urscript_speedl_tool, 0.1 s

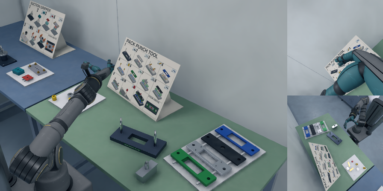R -189 630 1166, -41 -9 91, 89 19 42, 81, tips 13 -10 103, 18 89 104, 3 90 105. Base. Camera 1013, 0 56 83, 100 1 0

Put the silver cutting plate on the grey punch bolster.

speedl(in_tool([0.024, 0.060, 0.080, -0.20, -0.49, -0.25]), a=5)
rq_move(0)
set_thumb([0.000, 0.000, 0.000])
set_index([0.000, 0.000, 0.000])
set_middle([0.000, 0.000, 0.000])
set_base([0.000, 0.000, 0.00])
